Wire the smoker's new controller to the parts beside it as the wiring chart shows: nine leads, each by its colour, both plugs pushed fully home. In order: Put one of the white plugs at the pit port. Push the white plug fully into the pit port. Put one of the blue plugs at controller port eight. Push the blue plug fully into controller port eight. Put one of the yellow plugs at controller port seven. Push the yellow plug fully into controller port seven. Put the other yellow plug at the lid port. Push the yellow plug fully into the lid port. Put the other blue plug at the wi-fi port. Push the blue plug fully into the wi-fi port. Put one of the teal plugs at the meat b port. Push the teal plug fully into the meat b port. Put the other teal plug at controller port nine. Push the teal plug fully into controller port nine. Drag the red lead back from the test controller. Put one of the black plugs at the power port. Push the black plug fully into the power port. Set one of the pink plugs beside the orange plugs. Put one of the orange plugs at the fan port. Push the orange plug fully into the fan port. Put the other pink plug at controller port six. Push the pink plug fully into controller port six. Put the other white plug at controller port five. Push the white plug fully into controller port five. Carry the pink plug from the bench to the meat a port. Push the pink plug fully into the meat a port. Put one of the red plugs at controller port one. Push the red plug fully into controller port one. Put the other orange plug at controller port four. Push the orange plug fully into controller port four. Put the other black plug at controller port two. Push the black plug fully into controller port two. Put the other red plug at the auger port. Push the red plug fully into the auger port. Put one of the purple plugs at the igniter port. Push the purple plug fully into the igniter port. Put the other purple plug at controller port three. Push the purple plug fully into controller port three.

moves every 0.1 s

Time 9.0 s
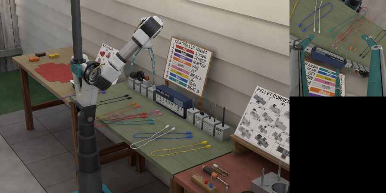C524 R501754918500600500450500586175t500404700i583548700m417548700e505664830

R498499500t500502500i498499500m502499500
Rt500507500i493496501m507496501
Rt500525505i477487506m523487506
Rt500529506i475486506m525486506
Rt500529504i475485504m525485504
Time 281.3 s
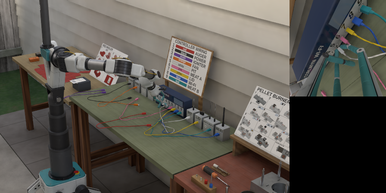C524 R535831948549579536436561452037t500553654i516507703m496498697e466728852

hold
hold
hold
hold
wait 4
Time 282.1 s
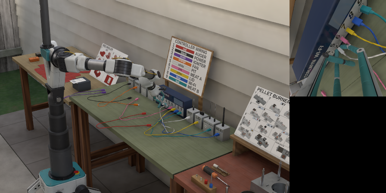C524 R535831948549579536436561452037t500553654i516507703m496498697e466728852

hold
hold
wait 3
R495499500
R492499500500499500500
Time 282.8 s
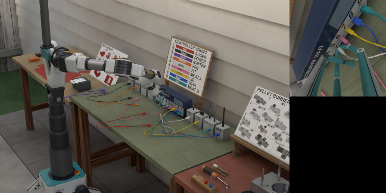C524 R535831948549579536436561452037t500553654i516507703m496498697e466728852

R487499499499495501500
R484499499499490501500
R482499499497484502500e492511483
R481499499497479502500e492512483
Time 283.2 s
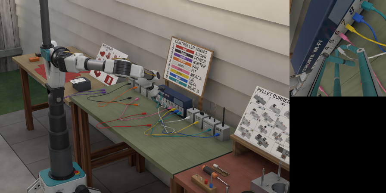C524 R531831947545580539440559446037t500553654i516507703m496498697e465728849

R481500500497476502500e492513483
R482500501497474502500e493512486
R482501502497474502500
R482501504496474502500
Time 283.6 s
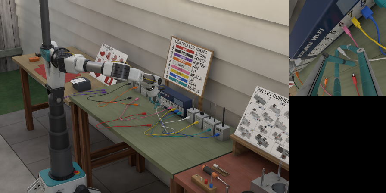C524 R524832948532583545455555430037t500553654i516507703m496498697e463732845

R482502504496474502500
R482503505496474502500
R483505505497473502500
R484508504497474502500
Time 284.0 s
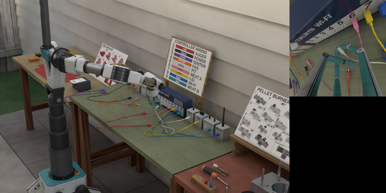C524 R519834949517586548474551418037t500553654i516507703m496498697e463736845

R486510504497474502500
R488512504497475501500
R491511503497481501500
R492509502498488501500
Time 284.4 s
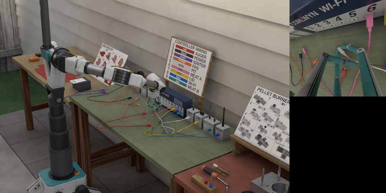C524 R514838950502588548496548412037t500553654i516507703m496498697e464740848

R495505501499494500500
hold
hold
R498499501
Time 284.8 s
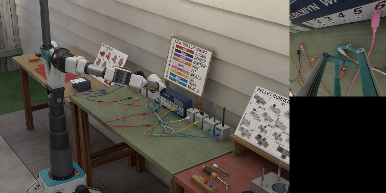C524 R513839950499588547501547412037t500553654i516507703m496498697e464741849

hold
hold
hold
hold
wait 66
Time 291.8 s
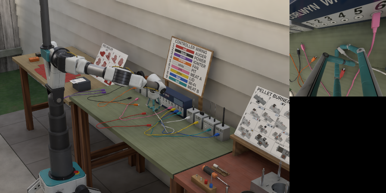C524 R513839950500588547501547412037t500553654i516506703m496498697e464741849

hold
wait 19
Ri503505499m493504501
Ri502507499
Ri501509499m494503500
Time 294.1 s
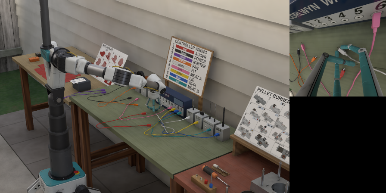C524 R513839950500588547501547412042t500553654i516510702m490501698e464741849

Ri501508499m493504501
Ri502507498m493504501
Ri502504498m495503501
Ri501499498
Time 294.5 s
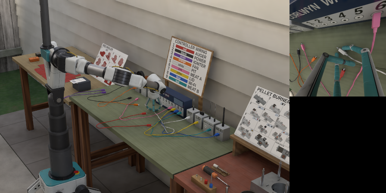C524 R513839950499588547501547412049t500553654i517514699m484505699e464741849

Ri500493499
Ri498490500
Ri498495501m501502501
Ri498500501m501503501
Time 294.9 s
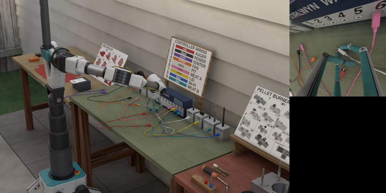C524 R513839950499588547501547412045t500553654i516506699m484506699e464741849

Ri499503501
hold
Ri500501500m500501500
hold
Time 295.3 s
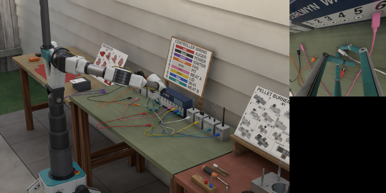C524 R513839950499588547501547412046t500553654i515509699m485508700e464741849

hold
hold
R499498500497499500500
R500498499494498500500
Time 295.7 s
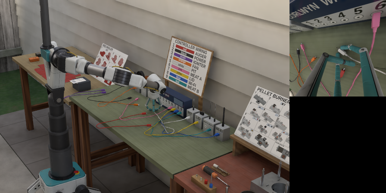C524 R513839950499589546501546411046t500553654i515509699m485509700e464741849

R500497497491496500500
R500497495490496499500
R500497494490496499500
R500497494490496499500
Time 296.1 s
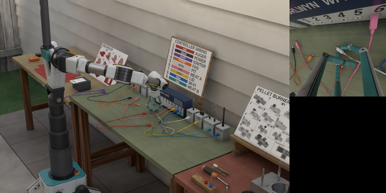C524 R514839948498593537505537407046t500553654i515509699m485509700e466739853

hold
R499498498
hold
hold
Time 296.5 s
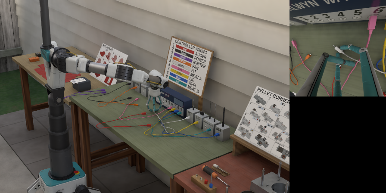C524 R514839947498595533507533406046t500553654i515509699m484509700e467737855

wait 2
Ri494497501m507497501
hold
Ri493496500m507496500
Ri491495499m509495498
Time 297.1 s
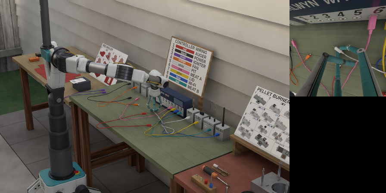C524 R514839947498595532507532406040t500553654i512506701m489506701e467737855

Ri490495498m511494497
Ri488496497m512495496
Ri485497495m514496495
Ri484499495m516498495
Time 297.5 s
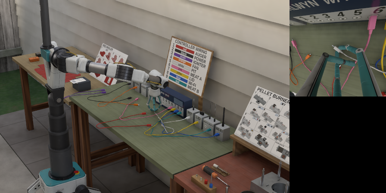C524 R514839947498595532507532406037t500553654i511503701m490503701e467737855

Ri483501495m517500495
hold
hold
hold
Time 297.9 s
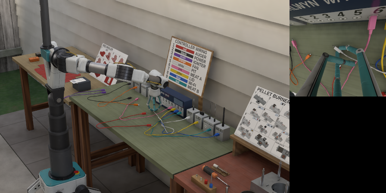C524 R514839947498595532507533406037t500553654i510505701m490504701e467737855

R499495500500504500500
R499492500501508500500
R501488499501514499500e496491491
R503487498502519499500e496490490
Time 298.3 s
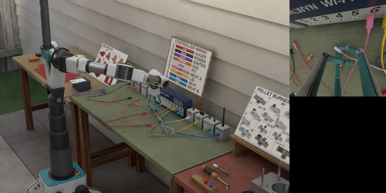C524 R514838947500594533501533406037t500553654i510505701m490504701e467736854

R506486497502522498500
R508488496502524499500
R510489496502524498500
R511491496502524499500
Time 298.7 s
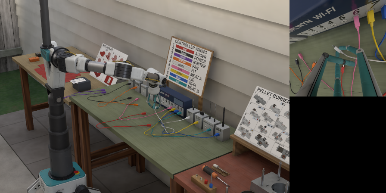C524 R517834946509594534479535409037t500553654i510505701m490504701e466732851

R512492496503524498500
R512494496503524498500
R513495496502524498500
R513495497502524499500
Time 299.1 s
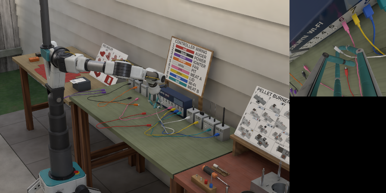C524 R522832944520592533457538418037t500553654i510505701m490504701e465730850

R513495499502524499500e503491506
R513496499502525498500e504491510
R514497500502525498500e504492510
R513498501502524498500e505494513
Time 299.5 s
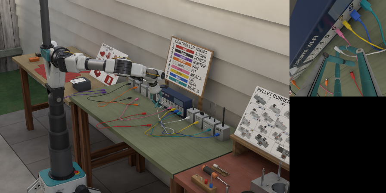C524 R527832943529591529438541433037t500553654i510505701m490504701e466727852

R512498502502524498500e505498512
R509498502502523498500e504502509
R505498502502517499500
hold
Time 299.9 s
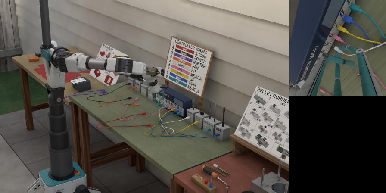C524 R532831943537590523424543451037t500553654i510505702m490505701e467726856

hold
hold
hold
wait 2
R499499501501499498500
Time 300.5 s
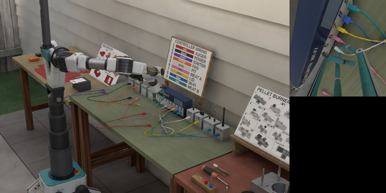C524 R532831943538590522423544454037t500553654i510505702m490505701e468727856

R499499502502498496500
R501499503502498496500
R503499505
R506498506
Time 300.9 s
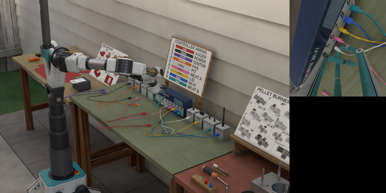C524 R533831944540588525425547454037t500553654i510505702m490505701e467727855

R507497507
R508497507
R508496507
R507496507
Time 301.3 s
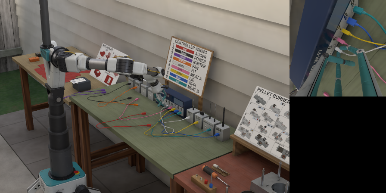C524 R535831946540588524425547453040t500553654i511508702m491509701e468728858

R507496507501500499500
hold
hold
R500498502
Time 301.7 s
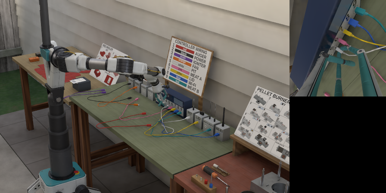C524 R536831947540588525425547454042t500553654i511510702m491511701e468728859

R498499501
hold
hold
hold
Ri505503500m495503500
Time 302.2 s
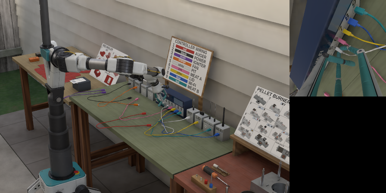C524 R536831946540588525425547454041t500553654i511509702m491510701e468728858

Ri507504500m493504500
hold
Ri505503500m495502500
Ri501499499m498499499
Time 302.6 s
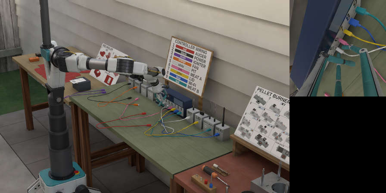C524 R537831947541588525425548454051t500553654i518513702m484513701e468728858

Ri499497498m499497499
Rm500497499
hold
Rm500499499
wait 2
R494499496499499502500
R490499492498497503500
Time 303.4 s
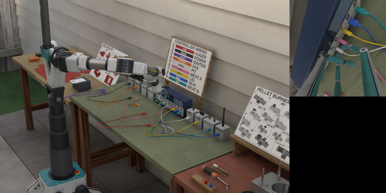C524 R536831947540588525425548454049t500553654i517510700m483510699e468728858

R487500490497496504500
R488501491497496504500
R491501494
hold
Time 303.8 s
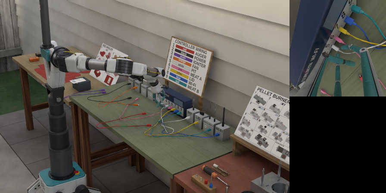C524 R533832944536590524425543449049t500553654i517510700m483510699e467728855

hold
hold
R498498500500500501500
hold
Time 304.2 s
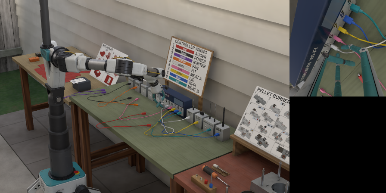C524 R532832943535591524425542449049t500553654i517510700m483510699e467728855

hold
hold
Ri491494500m511493500
Ri486491498m514492499
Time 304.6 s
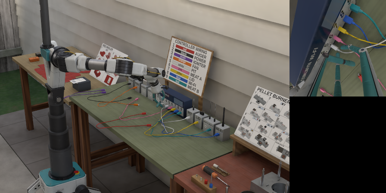C524 R532832943534591524425542449041t500553654i512507700m489506700e467728855

hold
Ri493496498m506497498
Ri490495496m509495496
Ri485494494m513494494
Ri482492492m516493493
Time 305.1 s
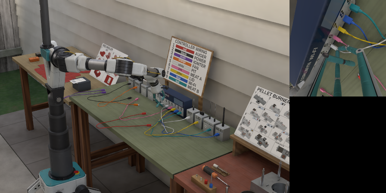C524 R532832943534591524425542449032t500553654i507503699m493502699e467728855

Ri479492491m519493492
Ri476492489m522493490
Ri475493489m525494490
hold
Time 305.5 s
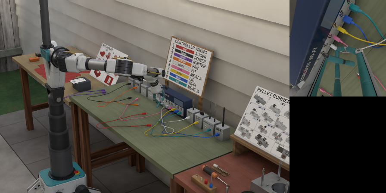C524 R532832943534591524425542449029t500553654i504500698m495501698e467728855

Ri497502500m504502500
Ri496503500m506502499
Ri494504499m508503498
R499499501i492502498m510501497
R500499503i490501497m511499496
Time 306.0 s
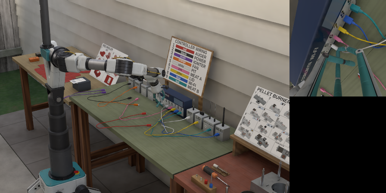C524 R532832943534591524425542449031t500553654i505504699m495504699e467728855

R502499504i488499495m513496495
R504498506
R506497507
R508497508i496495499m502495499
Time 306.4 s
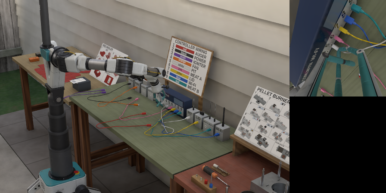C524 R533831944534591524425541449034t500553654i506507699m496507699e468728857

R509497508500500499500i493489497m503489497
Ri490483495m504482495
R507498507i488477493m506475493
Ri488473491m511473491
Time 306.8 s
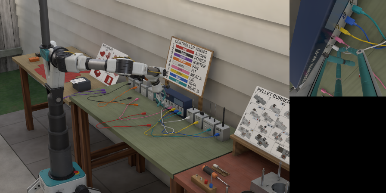C524 R533831944533592522424540449034t500553654i505507699m493507699e468729858

R506499507i488472490m513472489
R503500505
R498500502
R499500502
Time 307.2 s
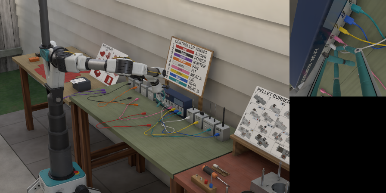C524 R533832944533592522424540449033t500553654i505495697m493495697e468729858

R500498503
R502497504
hold
hold
Ri515509502m485509502
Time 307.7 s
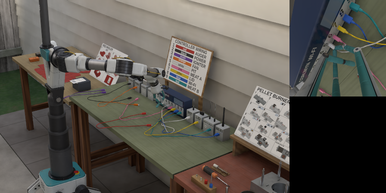C524 R532833943534591523424541449037t500553654i505491697m493491697e468729857

Ri514509502
Ri515508502m485508502
Ri511508502m490508502
Ri501507501m501506501
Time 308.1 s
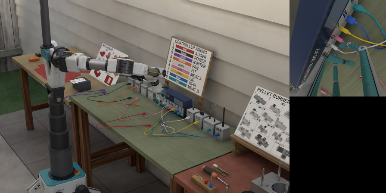C524 R533832945534591524425542449051t500553654i521501699m477501699e468729857

Ri496506501m505506501
Ri491507500m507502500
Ri495502500m504501500
Rm503501500
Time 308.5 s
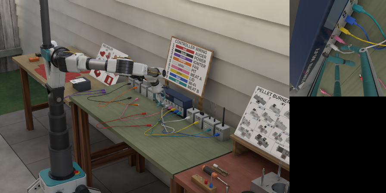C524 R533832944535591524425542449046t500553654i514510699m483507699e468729857

Ri501499500
Rm501501500
Rm500501500
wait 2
R496490499
R491481499500499500500
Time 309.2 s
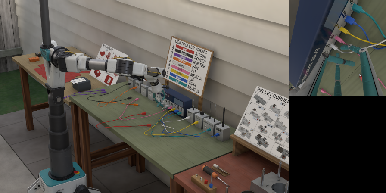C524 R533831944535591524425542449046t500553654i515509699m485509699e468729856

R481471504500496500500e494487488
R470469512500494500500e495486490
R457474525500491500500e498486498
R449484537500491500500e502490507
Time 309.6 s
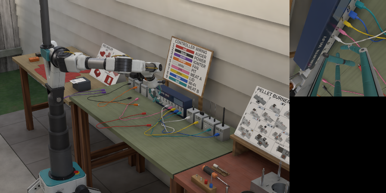C524 R524823948533591526428542444046t500553654i515509699m485509699e466724854

R443492545500490500500e506491518
R441497549499490500500
R441499551499490500500
R441500551500490500500
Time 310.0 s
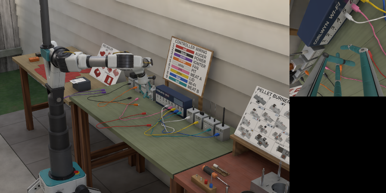C524 R506822963530591529435542437046t500553654i515509699m485509699e469721861

R441501551500490500500e510497537
R441502550500490500500e509496539
R442504549500490500500e508497544
R445508548500490500500
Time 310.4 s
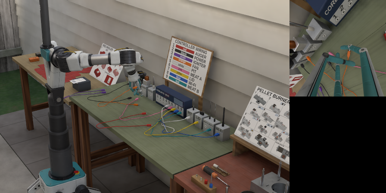C524 R488823979527591532442542430046t500553654i515509699m485509699e472720874

R457515542500491500500
R471521535500493500500
R485522525
R495520516500497500500
